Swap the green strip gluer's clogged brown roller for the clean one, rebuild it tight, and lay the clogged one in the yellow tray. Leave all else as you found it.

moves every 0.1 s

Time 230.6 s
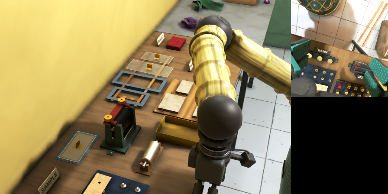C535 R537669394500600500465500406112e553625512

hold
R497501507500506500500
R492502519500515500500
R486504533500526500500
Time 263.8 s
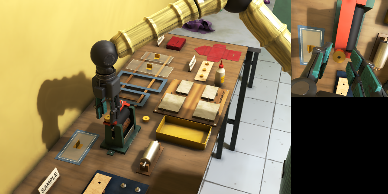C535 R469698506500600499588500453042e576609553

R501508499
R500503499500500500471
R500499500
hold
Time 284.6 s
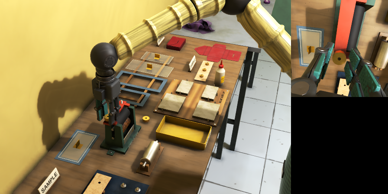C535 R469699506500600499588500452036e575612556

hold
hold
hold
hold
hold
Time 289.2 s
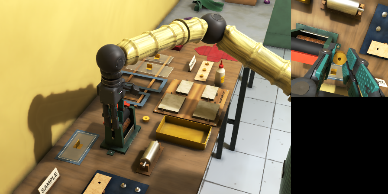C535 R476695493500600500456500410025e562649576

R515527471499536500500
R510536481499536499500
R505541489499536499500
R502545496499535500500
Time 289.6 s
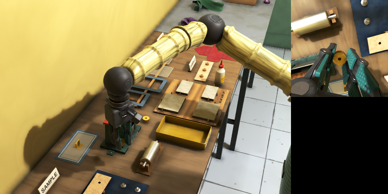C535 R481709484500600499416500446025e561650574

R501545499500533500500
R500537500500526500500
R500527500500517500500
R500518500500509500500
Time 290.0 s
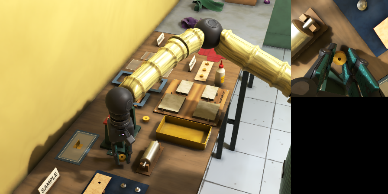C535 R481724483500600499402500479025e559654574

R500512500
R500506500
R500501500500500500517
hold
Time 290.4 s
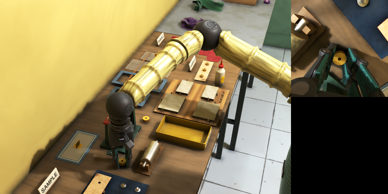C535 R481729483500600499401500484027e559655574

hold
R500500500
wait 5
R500501500
hold
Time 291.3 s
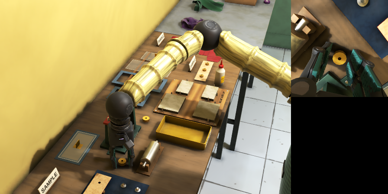C535 R481729484500600499401500484042e559655574

hold
hold
R500487500
R500474500500501500500
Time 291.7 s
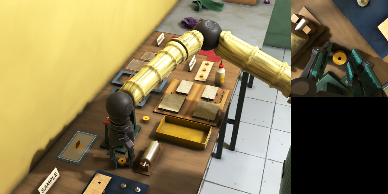C535 R481728484500600499401500484042e559654574

R501461500500505500500e506483499
R501454500500509500500e507480498
R500450502500511500500
R499451506500512500500
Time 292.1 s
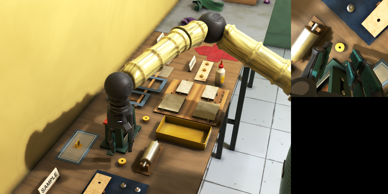C535 R481709484500600499400500496042e562646573

R496458517500512500500
R494467530500512500500
R492480540500512500500
R491488546500512500500
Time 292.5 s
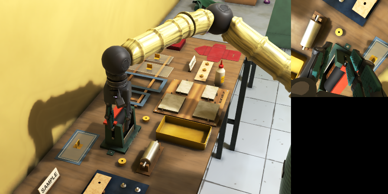C535 R479695493500600499401500512042e568639577

R490494549500512500500
R491497548500512500500
R493506540501510500500
R495514528501507500500
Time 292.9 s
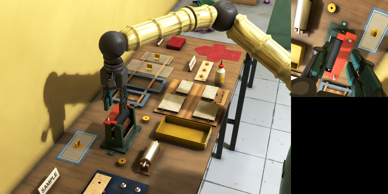C535 R475693514499600498404500529042e573640584

R496518515501505500500
R498517505500503500500
R500514500500501500500
R501510499
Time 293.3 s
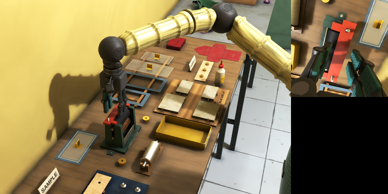C535 R474700520500600499406500535042e574643587

R501505499
hold
hold
R500500500500500500474
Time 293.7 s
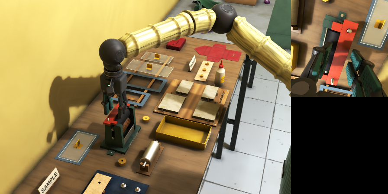C535 R474702520500600499406500535042e574644587

hold
hold
hold
hold
hold
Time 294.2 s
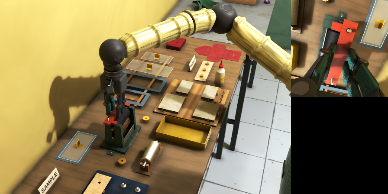C535 R474702520500600499406500535026e574644587

R500492499
R499484500
R499479501
R498479503
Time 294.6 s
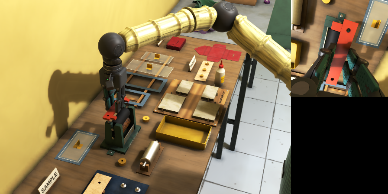C535 R474697520500600499406500535026e574641586

R493486513
R488494525
R483504535
R480511539
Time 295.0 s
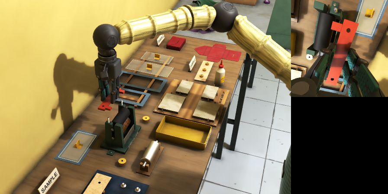C535 R469694530500600499406500535026e574642587

R481521536
R484530531
R490540520
R495546510
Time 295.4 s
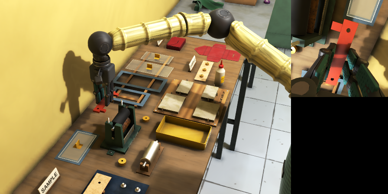C535 R461709543500600499406501535026e572650589

R498547503e496524507
R500544501
R501535499
R501524499
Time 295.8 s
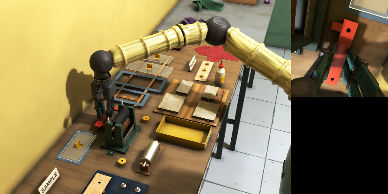C535 R461725544500600499406500535026e571659591

R500514498
R500509499
R500505500
R500502500500500500516
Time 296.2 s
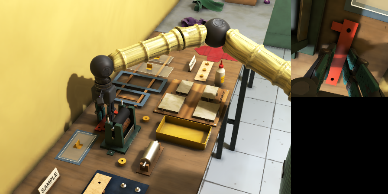C535 R461730543500600499407500535026e571661592

hold
hold
hold
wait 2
R500488500
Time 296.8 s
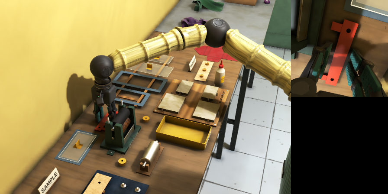C535 R461730543500600499406500535042e571661592

R500474500500500500514
R501460499
R501453499
R500450499
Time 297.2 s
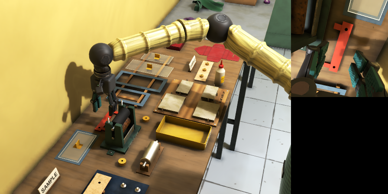C535 R461715543499600499406500535056e572654590

R502450498
R506455491
R512463482
R519476470
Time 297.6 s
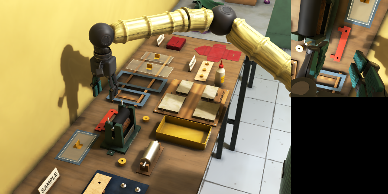C535 R463698541499600499406500535056e574645588

R523487463
R525496460
R525504461
R519517470e500504502
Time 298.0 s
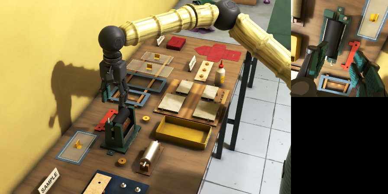C535 R475694523499600499406500535056e576640587

R513527480e497511504
R506532490
R502530496
R501523499
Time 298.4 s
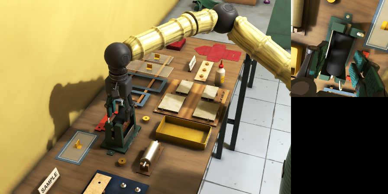C535 R478706518500600499406500535056e575645589

R500515500
R500508500
hold
hold
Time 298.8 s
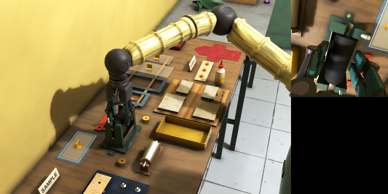C535 R478710518500600499406500535056e575647590

R500499499500500500475
hold
hold
hold
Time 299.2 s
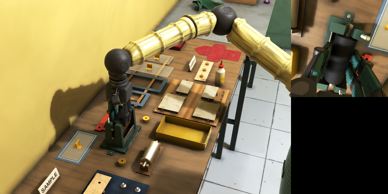C535 R478710518500600499406500535039e574647589

hold
R500500500
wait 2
R500489500
R501478500
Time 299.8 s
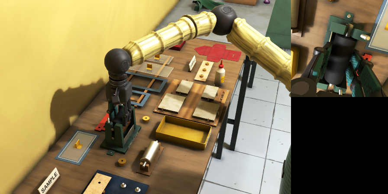C535 R478709518500600499406500535039e575646589

R502468499
R504465498
R511473492
R521487485
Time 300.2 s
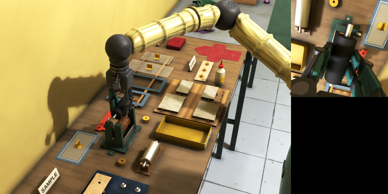C535 R481696516500600499407500535039e577640588

R530503479
R537514475
R540520473
R540521473e506503507
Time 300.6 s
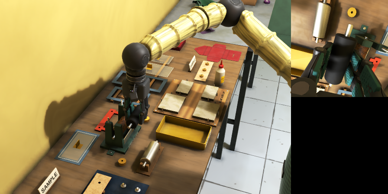C535 R493699508499600499406499535039e581638591

R541521473e504503506
R540521473e502501503
R540520473e501500501
R540522473e499501499
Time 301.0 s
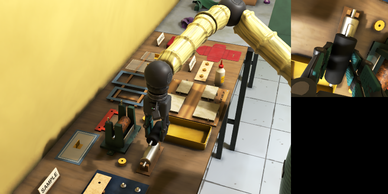C535 R511709497499600499406500535039e582639593

R536526475e496503498
R530530479
R519529486
R508524494
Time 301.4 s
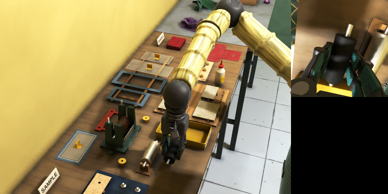C535 R526722487499600499406500535039e580640591

R503518498
R501511500
R500505500
R500501500500500500517
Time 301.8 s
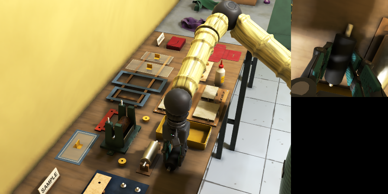C535 R527728487500600499406500535039e579643592

hold
hold
hold
hold
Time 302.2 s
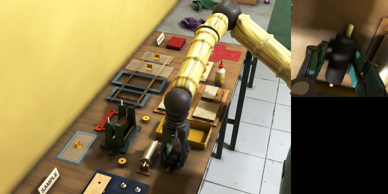C535 R527728487500600499406500535056e579643591

hold
hold
R500487500
R499473500
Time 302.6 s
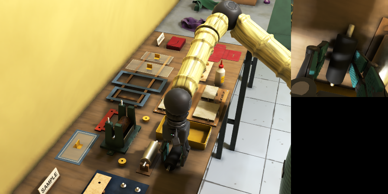C535 R527726487500600499406500535056e579642592

R497460502
R492455505e511485500
R482461512e508491501
R471471519e504497501
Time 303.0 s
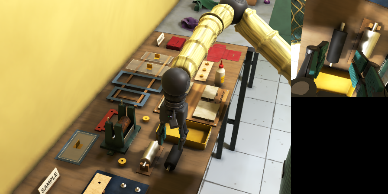C535 R524710488500600499406500535056e584636592

R462481525e499502501
R458488528e496505500
R456492529e494506499
R456493528e493507497
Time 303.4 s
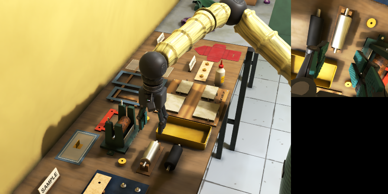C535 R505702501500600498406501535056e582638592

R456492529e491506495
R457493528501500501500e490506494
R460499526
R464508524
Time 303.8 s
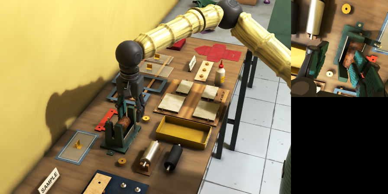C535 R487700512500600499406501535056e578641590

R473522518
R483535510
R492539504
R498535501
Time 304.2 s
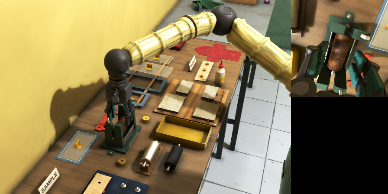C535 R478712518500600499407501535056e574647589

R501525499
R500516499
R500508499
hold
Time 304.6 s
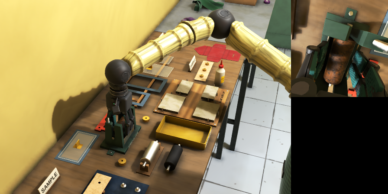C535 R478720518500600499406500535056e573651590

R500500500
R500500500500500500475
hold
hold
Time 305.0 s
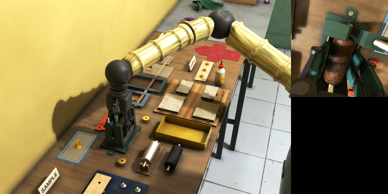C535 R478720518500600499406500535047e573651590

hold
hold
hold
R500489500500500500490
R500478500
